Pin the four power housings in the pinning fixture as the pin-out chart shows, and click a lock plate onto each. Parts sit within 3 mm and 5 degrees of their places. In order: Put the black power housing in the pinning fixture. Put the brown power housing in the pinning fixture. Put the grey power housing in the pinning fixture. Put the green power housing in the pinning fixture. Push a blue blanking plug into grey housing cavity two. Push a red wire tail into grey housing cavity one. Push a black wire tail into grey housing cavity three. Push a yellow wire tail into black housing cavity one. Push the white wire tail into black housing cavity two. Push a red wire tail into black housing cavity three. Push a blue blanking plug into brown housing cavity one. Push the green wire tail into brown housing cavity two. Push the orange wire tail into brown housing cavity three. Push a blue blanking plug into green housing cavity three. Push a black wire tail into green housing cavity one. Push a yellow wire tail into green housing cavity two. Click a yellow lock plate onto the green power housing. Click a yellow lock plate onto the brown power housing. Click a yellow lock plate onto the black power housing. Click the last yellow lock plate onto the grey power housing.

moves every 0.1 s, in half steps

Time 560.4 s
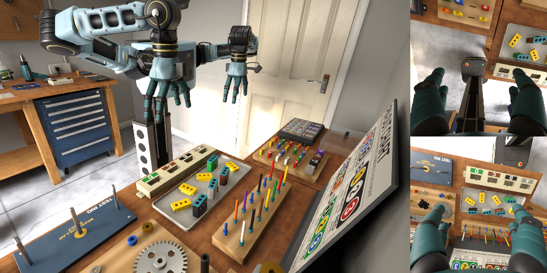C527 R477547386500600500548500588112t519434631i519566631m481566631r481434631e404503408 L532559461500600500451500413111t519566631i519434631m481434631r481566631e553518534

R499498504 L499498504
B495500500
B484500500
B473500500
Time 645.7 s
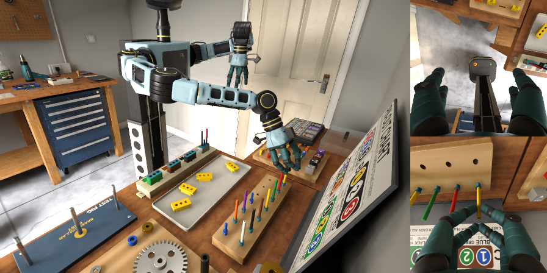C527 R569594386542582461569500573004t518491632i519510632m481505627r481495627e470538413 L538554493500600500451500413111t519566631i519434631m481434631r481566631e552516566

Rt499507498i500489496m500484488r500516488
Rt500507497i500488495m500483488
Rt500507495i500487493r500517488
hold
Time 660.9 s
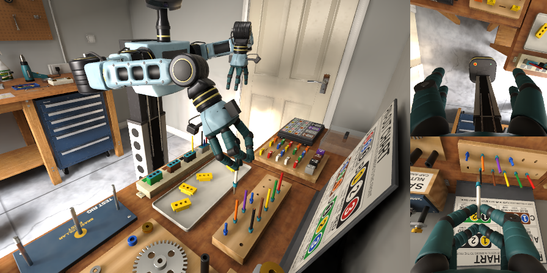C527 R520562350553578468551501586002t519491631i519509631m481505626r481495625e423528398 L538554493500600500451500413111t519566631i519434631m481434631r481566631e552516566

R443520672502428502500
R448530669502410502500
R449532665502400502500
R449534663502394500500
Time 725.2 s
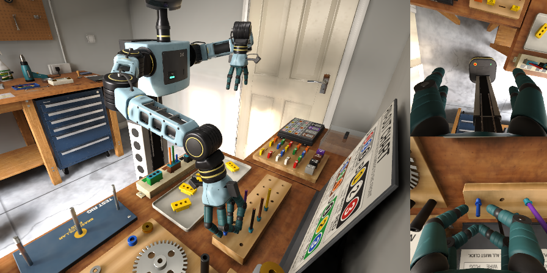C527 R517604339532591475562500578027t519477631i519521631m481505625r481495625e441539400 L538554493500600500451500413111t519566631i519434631m481434631r481566631e552516566

Rr500518487
Rt500502500m500482487
Rr500518487
hold
Rm500482487
Rr500518487
hold
R499492504m500506504r500493504
R499462504m500514507r500485507
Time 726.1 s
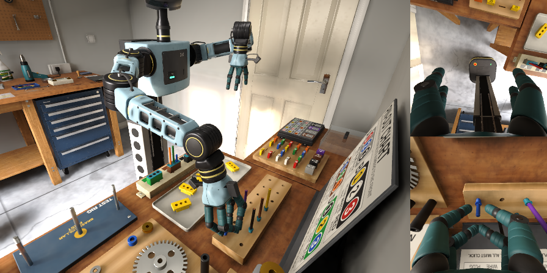C527 R517604339532591475562500578021t519482631i519518631m481506624r481494625e441539400 L538554493500600500451500413111t519566631i519434631m481434631r481566631e552516566

R499426504m500514507
R499390504500492500500
R499378504500486500500
R501412504500474500500
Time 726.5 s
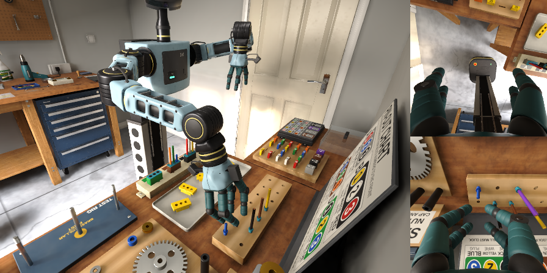C527 R517591339532591476560500580021t519482631i519518631m481519631r481481631e439535399 L538554493500600501451500413111t519566631i519434631m481434631r481566631e552516566

R501458504500468500500
R501492504500474500500m500500499r500501500
R501502504m500499500
hold
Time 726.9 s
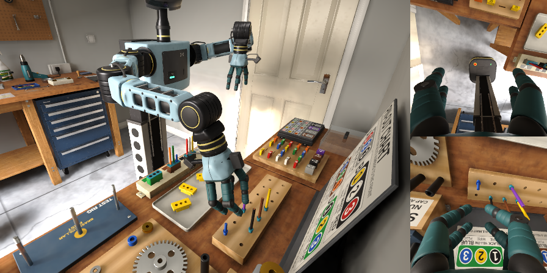C527 R518586339535591481549500587021t519482631i519518631m481519631r481481631e439534399 L538554493500600501451500413111t519566631i519434631m481434631r481566631e552516566

hold
hold
hold
hold
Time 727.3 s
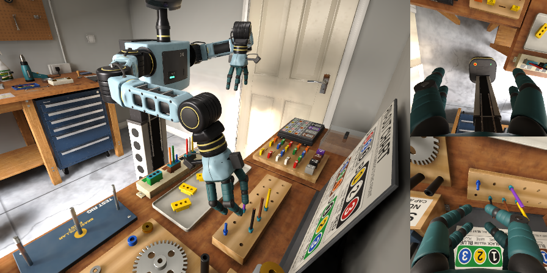C527 R518586339536591481548500588021t519482631i519518631m481519631r481482631e439534399 L538554493500600500451500413111t519566631i519434631m481434631r481566631e552516566

R497518503
R497540503500498500500
R497568503
R497584503
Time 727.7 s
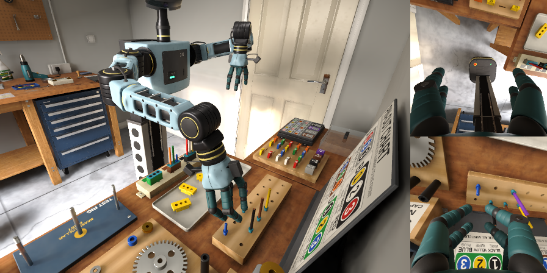C527 R518593339536591481547500588021t519482631i519518631m481518631r481482631e439535399 L538554493500600500451500413111t519566631i519434631m481434631r481566631e552516566

R498584502
R497570503
R499546504498500500500
R499522504
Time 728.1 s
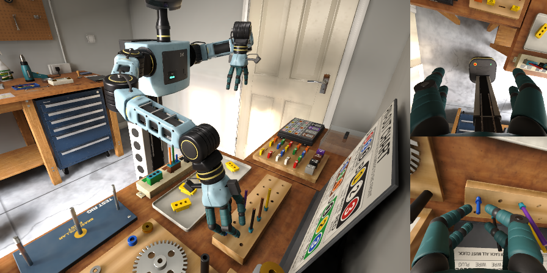C527 R518604339536591481547500588021t519482631i519518631m481518631r481482631e441540400 L538554493500600500451500413111t519566631i519434631m481434631r481566631e552516566

hold
hold
hold
Rt500508500i500493500m500492500r500507500
Rt500510500i500490500m500475489r500525489
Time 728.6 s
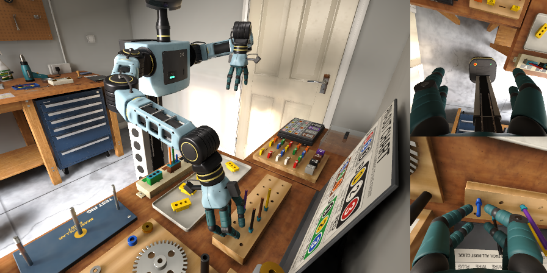C527 R518604339536591481547500588014t519485631i519516631m481515631r481485631e441541400 L538554493500600500451500413111t519566631i519434631m481434631r481566631e552516566

Rt500509500m500475489
Rm500480489r500521489
Rt500503500i500496500m500484489r500516489
Rt500504499i500493499
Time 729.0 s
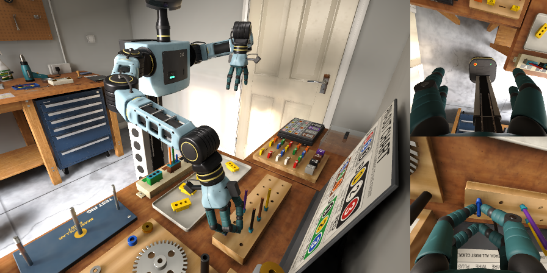C527 R518604339536591481547500588004t519491632i519511632m481505627r481495627e441540400 L538554493500600500451500413111t519566631i519434631m481434631r481566631e552516566

Rt500505499i500491498r500516489
Rt500506498i500489496m500484488r500517488
Rt500507497i500488495
Rt500507496i500487493m500483488r500517488
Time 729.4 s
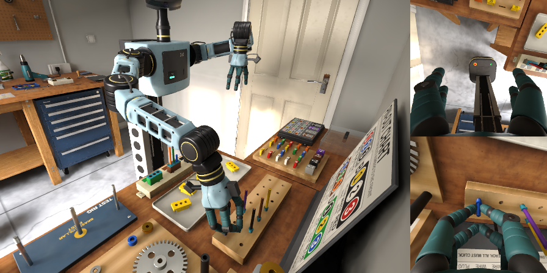C527 R518604339536591481547500588002t519491632i519509632m481506626r481495626e441540400 L538554493500600500451500413111t519566631i519434631m481434631r481566631e552516566

hold
hold
hold
hold
R499486504
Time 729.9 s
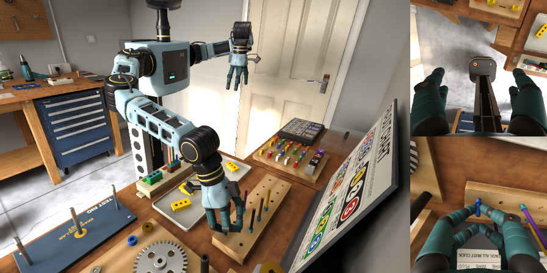C527 R518604339536591481547500588002t519491631i519509631m481506626r481495625e441540400 L538554493500600500451500413111t519566631i519434631m481434631r481566631e552516566

R499476504
R499460504
R499450504
R499440506
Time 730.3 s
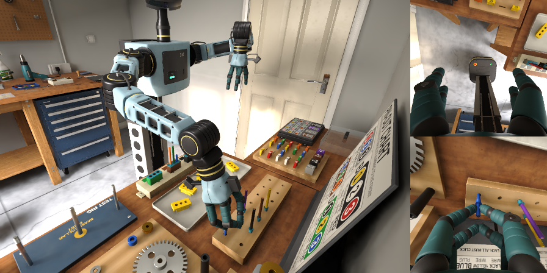C527 R518600339536591481547500588002t519491631i519509631m481506626r481495625e440539400 L538554493500600500451500413111t519566631i519434631m481434631r481566631e552516566

R497434505
R492432510e485468495
R482434516
R457448537500498500500
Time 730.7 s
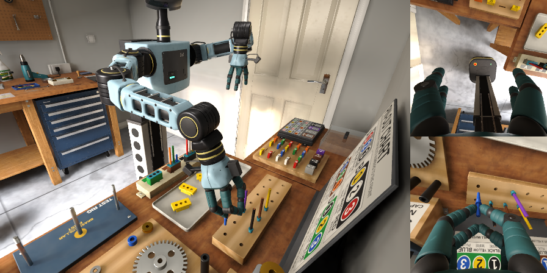C527 R517590340536591480547500588002t519491631i519509631m481506626r481495625e437534399 L538554493500600501451500413111t519566631i519434631m481434631r481566631e552516566

R427462560500492500500
R404480581500470500500
R393490593502446500500
R397496596502424500500
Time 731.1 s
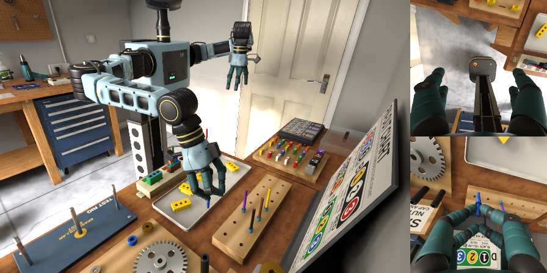C527 R505585350538591484537501593002t519491631i519509631m481506626r481495625e418532399 L538554493500600500451500413111t519566631i519434631m481434631r481566631e552516566

R404498591502412500500
R411498587502406500500
R414498583502404500500
R412498581502404500500
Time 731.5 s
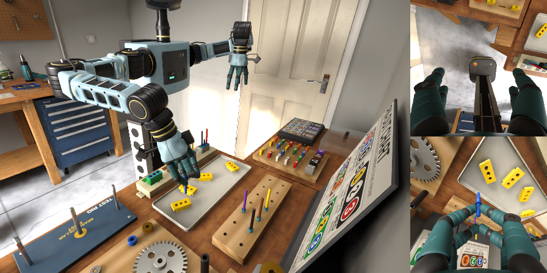C527 R491585364541591503490501600002t519491631i519509631m481506626r481495625e403531403 L538554493500600500451500413111t519566631i519434631m481434631r481566631e552516566

R410498580502404500500
R408498582502402500500
R408500584502406500500
R402502589502420500500
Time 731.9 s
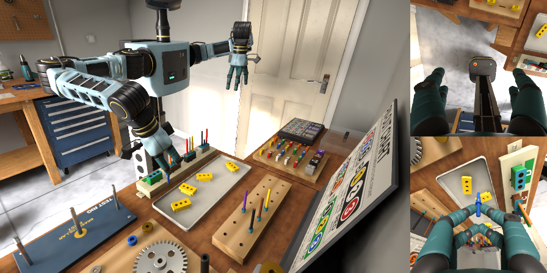C527 R476585376534591522443501582002t519491631i519509631m481506626r481495625e394530407 L538554493500600500451500413111t519566631i519434631m481434631r481566631e552516566

R401506593502438500500e433494542
R414514583502462500500e435496545
R434522567
R460520542
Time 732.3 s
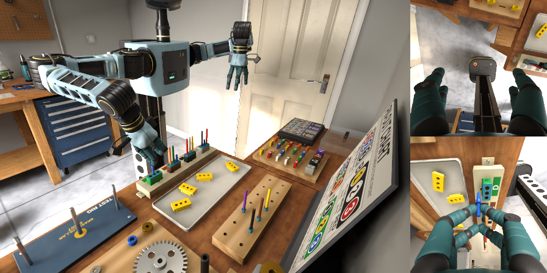C527 R463587389527591531424501565002t519491631i519509631m481506626r481495625e384529414 L538554493500600500451500413111t519566631i519434631m481434631r481566631e552516566

hold
R493506511
hold
hold
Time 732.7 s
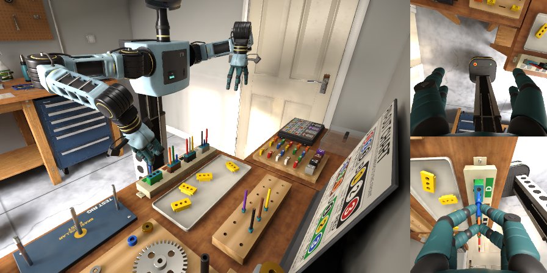C527 R460589392526591532423500564002t519491631i519509631m481506626r481495625e382529415 L538554493500600501451500413111t519566631i519434631m481434631r481566631e552516566

hold
R495504503496500499500
R496510501494500499500
R496510501
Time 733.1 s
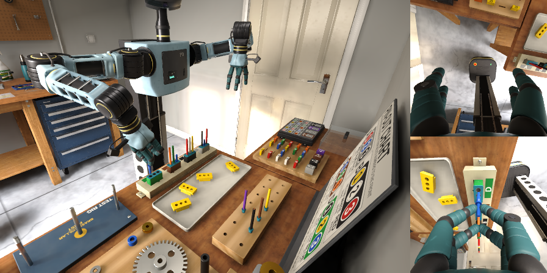C527 R460590392526592531423501564002t519491631i519509631m481506626r481495625e381529416 L538554493500600500451500413111t519566631i519434631m481434631r481566631e552516566

hold
hold
R499500504
hold
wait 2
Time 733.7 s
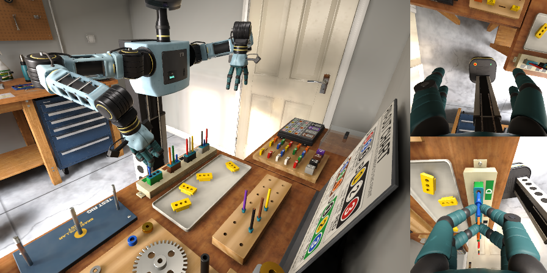C527 R460591392526592529423502564002t519491631i519509631m481506626r481495625e381529416 L538554493500600500451500413111t519566631i519434631m481434631r481566631e552516566

R500524502
R500544502
R500544502
R500528502
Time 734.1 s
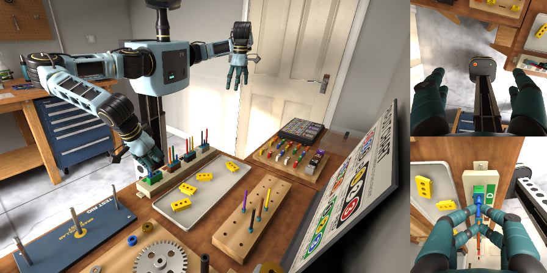C527 R460596392526592530423502563002t519491631i519509631m481506626r481495625e382529415 L538554493500600500451500413111t519566631i519434631m481434631r481566631e552516566

Rt500501500i500499500m500482487r500517487
Rt500502500
Rt500504500i500498500
Rt500506500i500495499m500482487r500518487
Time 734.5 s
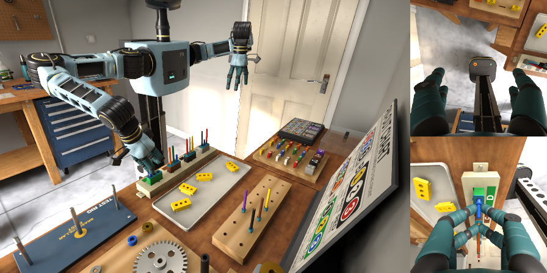C527 R460597391526592529423502564003t519491632i519511632m481505625r481495624e382529415 L538554493500600500451500413111t519566631i519434631m481434631r481566631e552516566

Rt500506499i500493498r500518487
Rt500506498i500490497m500482487
hold
Rt500488500i500507500r500518487
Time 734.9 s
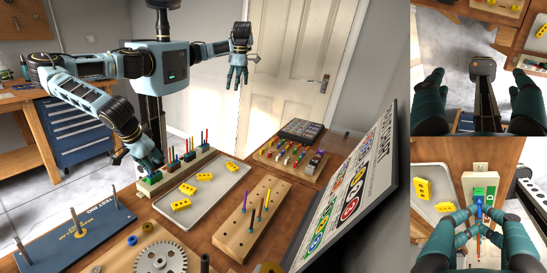C527 R460597392526592529423502564003t519492632i519511633m481505625r481495624e382529415 L538554493500600500451500413111t519566631i519434631m481434631r481566631e552516566

Rt500480499i500511499
Rt500476498i500514499m500482487
Rt500493500i500506500
Rt500506500i500499500r500518487
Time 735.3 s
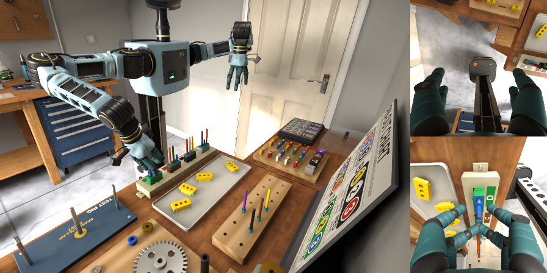C527 R460597392526592529423502564033t519472632i519521632m481505624r481495624e382529415 L538554493500600500451500413111t519566631i519434631m481434631r481566631e552516566

Rt500511500i500496499m500481486
Rt500508499i500496499
hold
Rt500502500
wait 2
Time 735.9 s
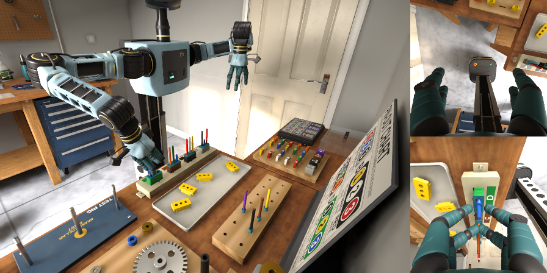C527 R460597392526592529423502564018t519483631i519517631m481505624r481495624e382529415 L538554493500600500451500413111t519566631i519434631m481434631r481566631e552516566

hold
R496488499
R491478494
R482478482
R473486474
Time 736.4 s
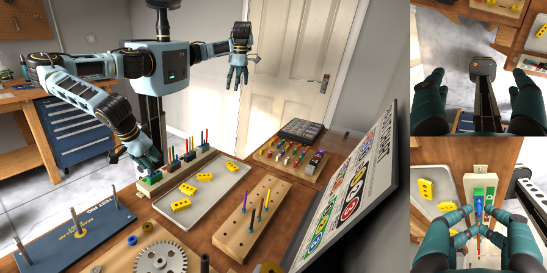C527 R458595390527592529423502564018t519483631i519517631m481505624r481495624e382529416 L538554493500600500451500413111t519566631i519434631m481434631r481566631e552516566

R470494471
R475500474
R483504484
R492510492
